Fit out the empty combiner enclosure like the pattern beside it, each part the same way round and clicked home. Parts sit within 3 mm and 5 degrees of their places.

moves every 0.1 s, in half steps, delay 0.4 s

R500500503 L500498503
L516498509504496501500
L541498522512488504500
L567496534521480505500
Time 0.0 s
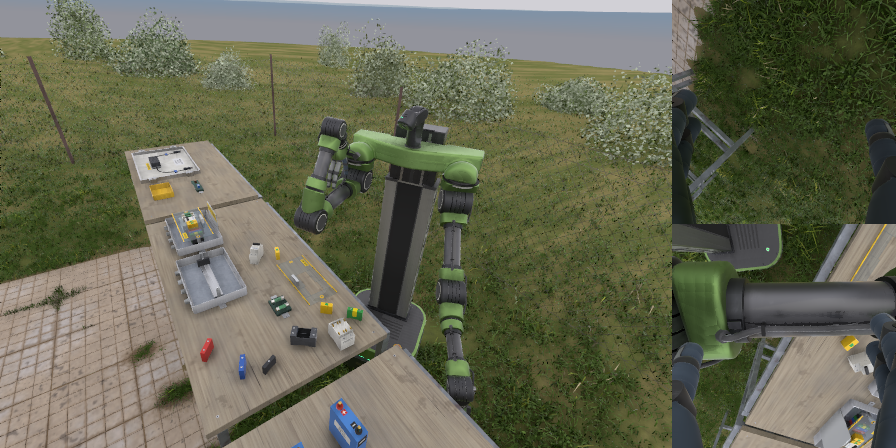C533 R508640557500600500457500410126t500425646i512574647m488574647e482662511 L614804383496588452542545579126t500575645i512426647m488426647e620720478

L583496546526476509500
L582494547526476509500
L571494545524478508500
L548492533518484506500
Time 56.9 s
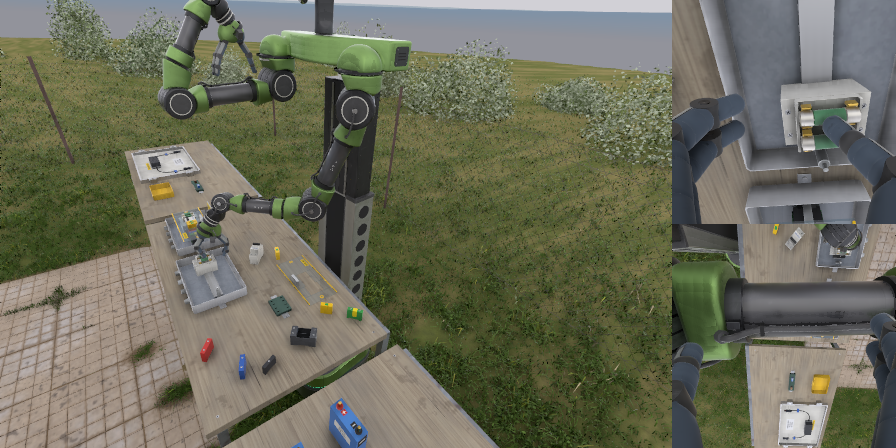C533 R410542565500600500425500434126t500425646i512574647m488574647e368564531 L383707509500600500408500462061t500539644i512462646m488461647e485645508

hold
Lt500500503
hold
Lt500504501
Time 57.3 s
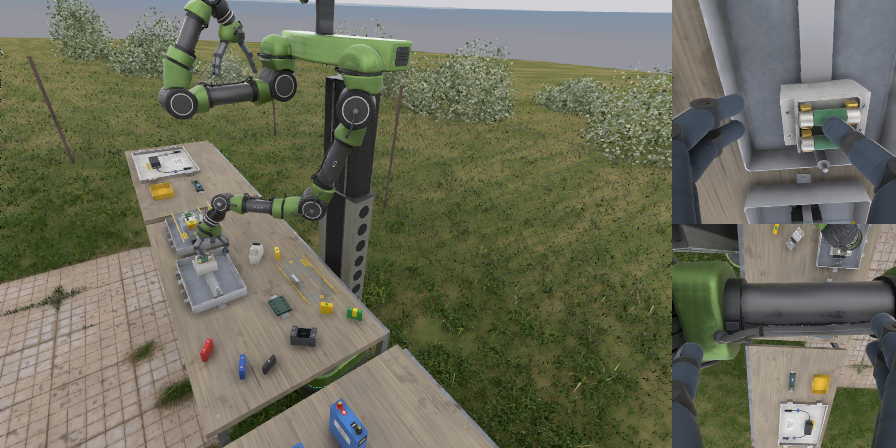C533 R411542565500600500425500434126t500425646i512574647m488574647e368565531 L383707509500600500408500462061t500539644i512462646m488461647e484645508

Lt500505501
Li500501500m500501500
L508494503501486498500t500514500i500492500m500493500
L512478507501466498500t500525498i500484500m500484500
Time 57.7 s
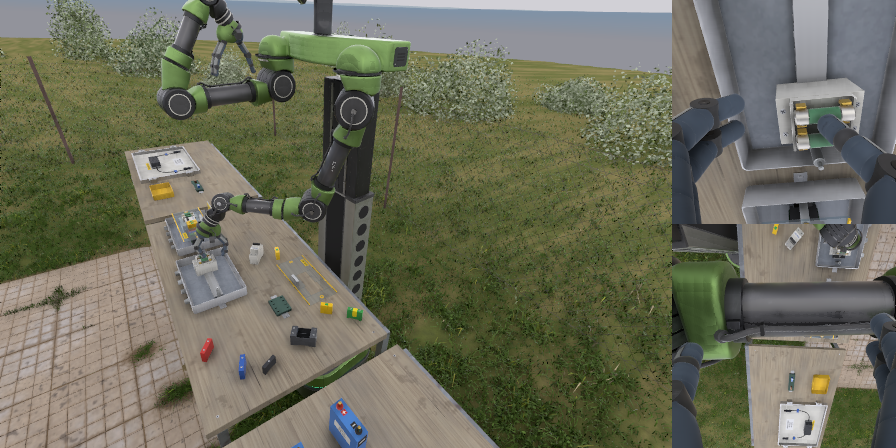C533 R410542564500600500425500434126t500425646i512574647m488574647e368564531 L382707509499600499408498462057t500536646i512462646m488461647e485645508

L517468510500444500500t500535496i500477500m500477500
L524462515500426500500t500518498
R506500502 L529468518500416500500t500504499
L531474518500412500500t500496501
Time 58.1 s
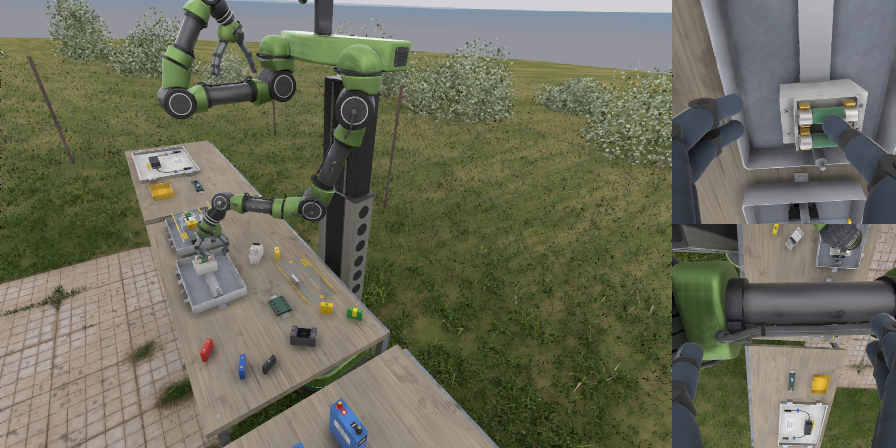C533 R410542565500600500425500434126t500425646i512574647m488574647e368564531 L383706509499600499409499458069t500544647i512458647m488458647e485645508

L531478518500410503500t500496501
L531482518501410506500
L534484518505410511500
L536486519510414520500
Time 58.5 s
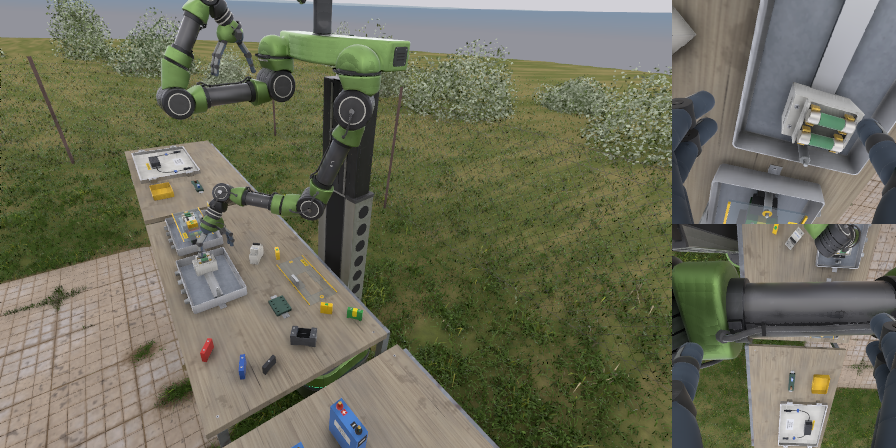C533 R410542565500600500425500434126t500425646i512574647m488574647e368564531 L386701512500600500434500425110t500566645i512439647m488438647e484645510

L539488518517418527500
L540490517522422534500
L540492517528422536500
L537494517532422534500
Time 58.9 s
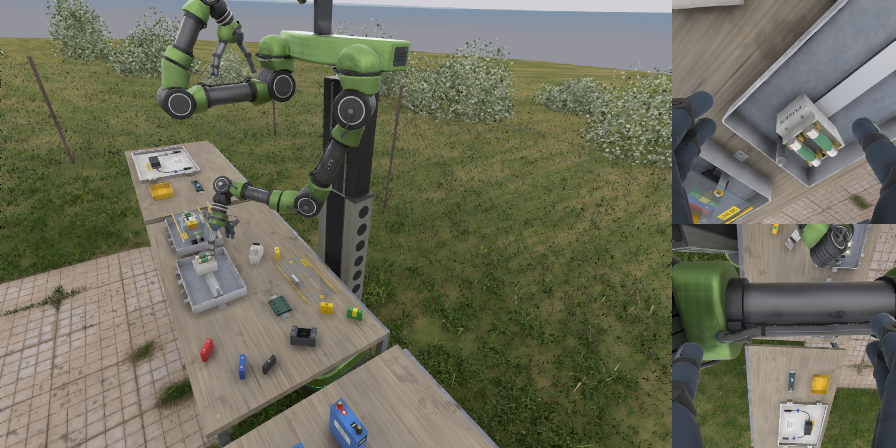C533 R410543565500600500425500434126t500425646i512574647m488574647e368564532 L391698515495600501480500402108t500564646i512438647m488438647e482644513

L534494515536422529500
L529496514538422523500
L528496513539422518500
L528498513538420513500
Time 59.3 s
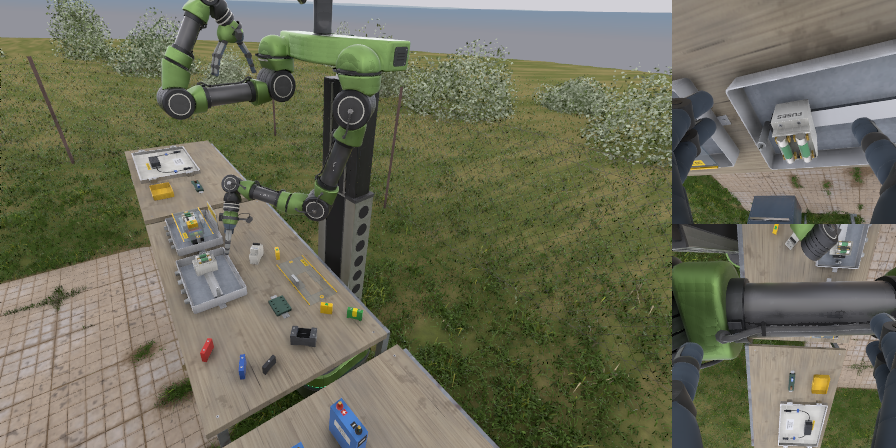C533 R410543565500600500425500434126t500425646i512574647m488574647e368564531 L397696518474596507525513404108t500564646i512438647m488438647e490646512

L525498513540420507500
L525498513539418504500
L523498512540418499500
L523500512540418497500
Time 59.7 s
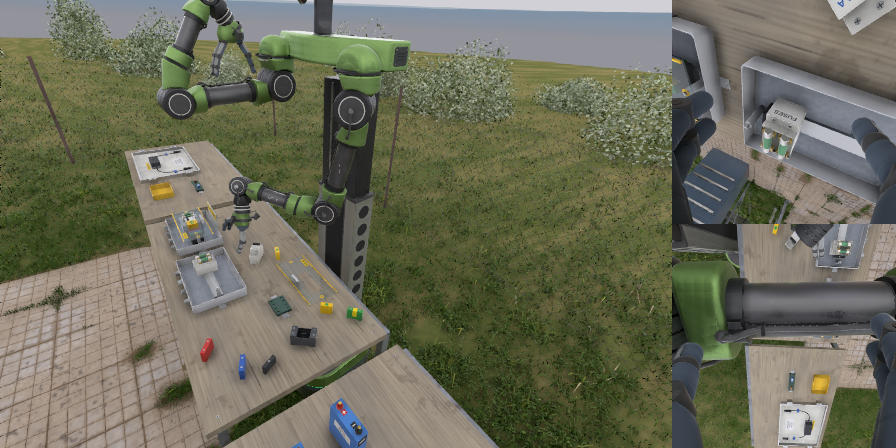C533 R410543565500600500425500434126t500425646i512574647m488574647e368564532 L402696521456589511564540434108t500564646i512438647m488438647e500649509

L523500512539420494500
L521500513539420491500
L523500512538420488500
L523500512537418483500
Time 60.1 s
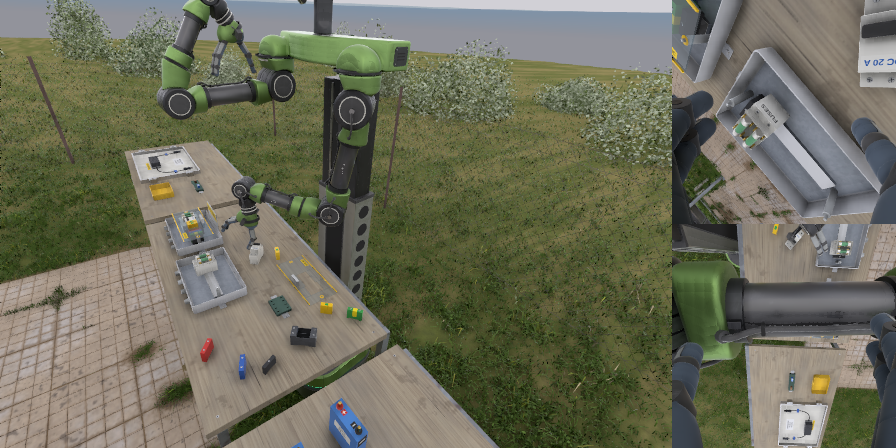C533 R410543565500600500425500434126t500425646i512574647m488574647e368564532 L405695523450586509583550474108t500564646i512438647m488438647e502649508

L522500514537420480500
L522500514535420476500
L524504515531422471500
L525504516529422464500
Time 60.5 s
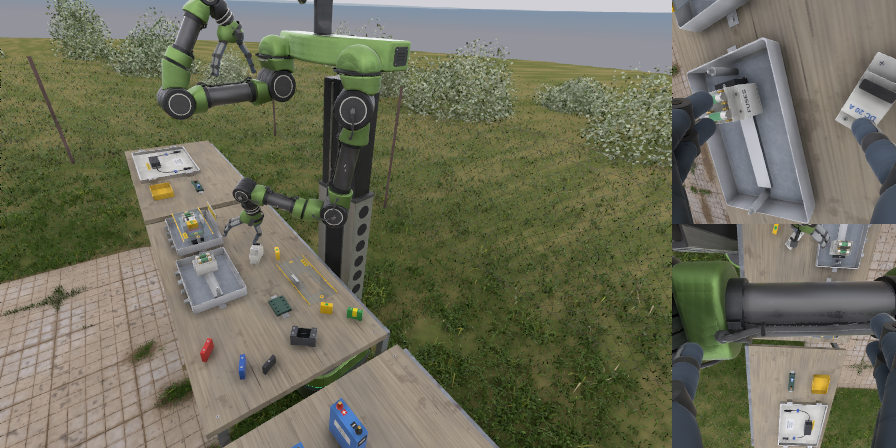C533 R410543565500600500425500434126t500425646i512574647m488574647e368564532 L408696525451587505585546525108t500564646i512438647m488438647e505650507

L527506517523426458500
L529508518518428451500
L530514520509432450500
L529518521504436454500
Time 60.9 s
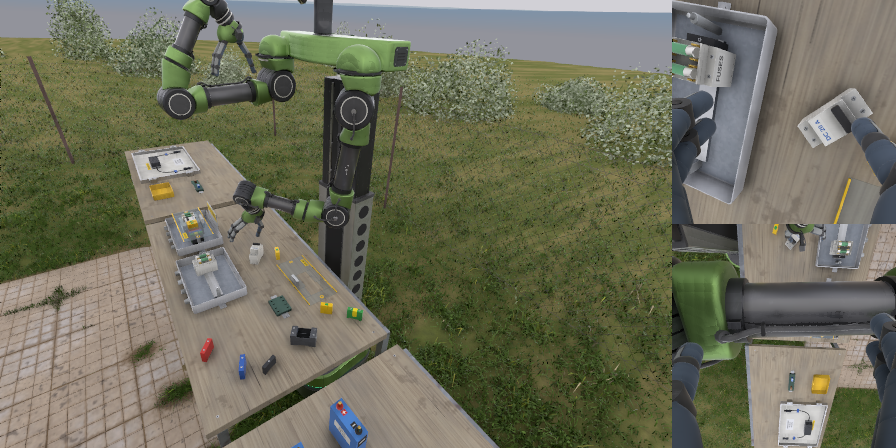C533 R410543565500600500425500434126t500425646i512574647m488574647e368564532 L412696527463593503568525569108t500564646i512438647m488438647e506650506

L527526517502444464500
L522530514500452480500
L514526508499468492500
L510516503500482497500
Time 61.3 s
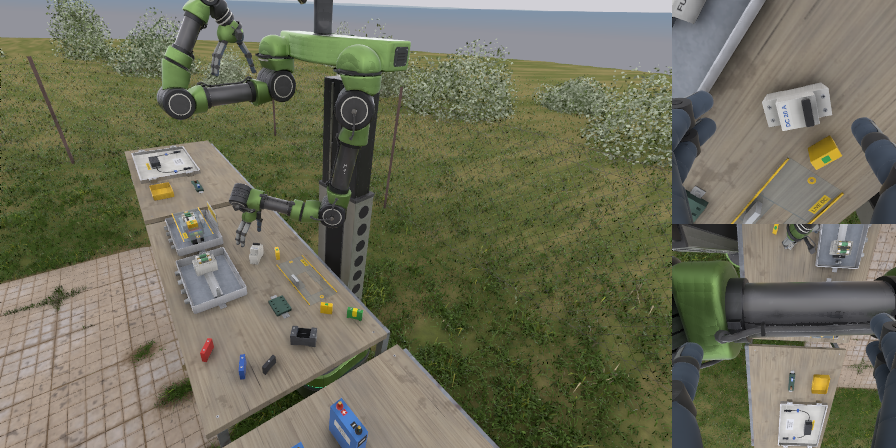C533 R410543565500600500425500434126t500425646i512574647m488574647e368564532 L418699530492600501533502594108t500564646i512438647m488438647e502649506

hold
hold
hold
hold
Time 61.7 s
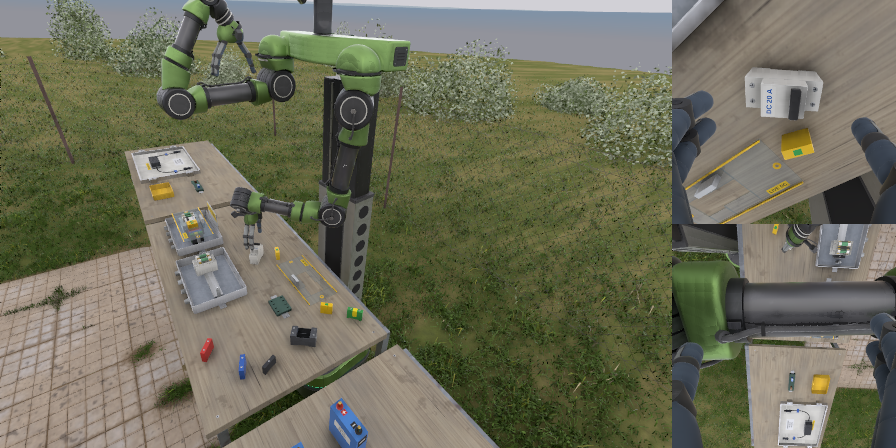C533 R410543565500600500425500434126t500425646i512574647m488574647e368564532 L420703532501600500512500599108t500564646i512438647m488438647e503649506

L502498501
hold
L500498503
hold
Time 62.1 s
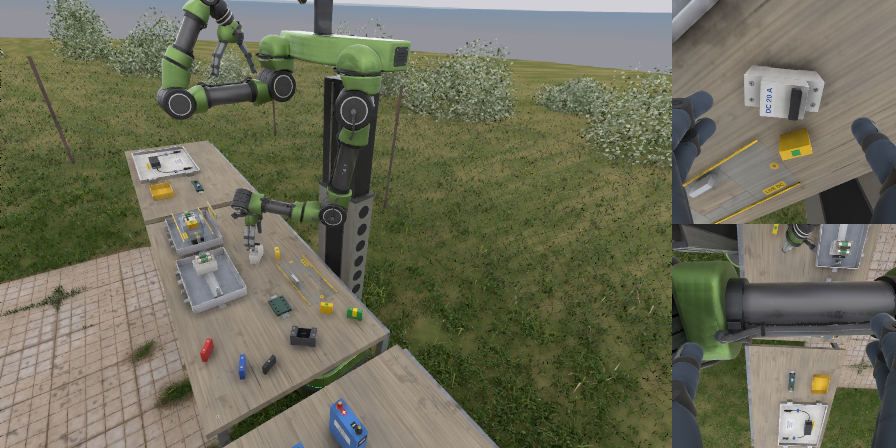C533 R410543565500600500425500434126t500425646i512574647m488574647e368564532 L420703532501600500511500599108t500564646i512438647m488438647e504650506

hold
hold
L503530500500500503500t500495500i500505500m500504500
L501560498
L504580498i500505500m500504500
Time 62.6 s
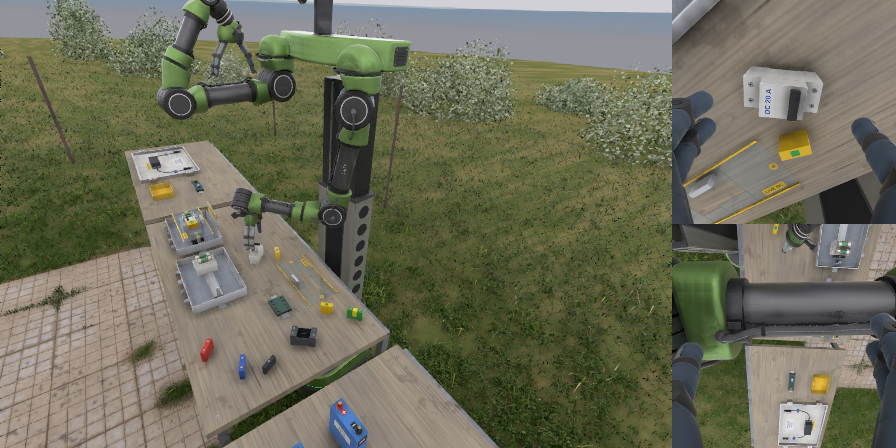C533 R410543565500600500425500434126t500425646i512574647m488574647e368564532 L420703532501600500511500599108t500564646i512438647m488438647e504650506

L501574498499502502500t500495500i500505500m500504500
L503558500t500495500i500505500m500504500
L502542501i500505500m500504500
L502524501t500495500i500505500m500504500
Lt500495500i500505500m500505500
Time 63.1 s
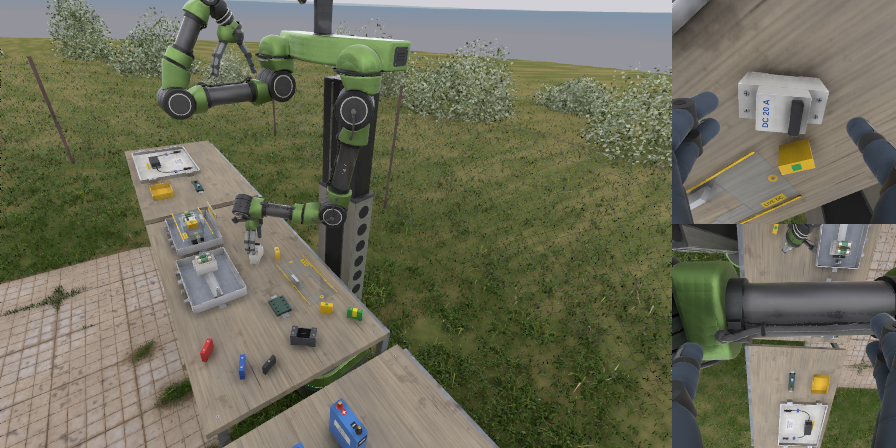C533 R410543565500600500425500434126t500425646i512574647m488574647e368564532 L420711532501600500511500599100t500559646i512443647m488441647e504650506

Lt500495500i500505500
Lt500495500i500505500m500505500
Lt500495500i500500501m500505500
Lt500501500i500499500m500505500
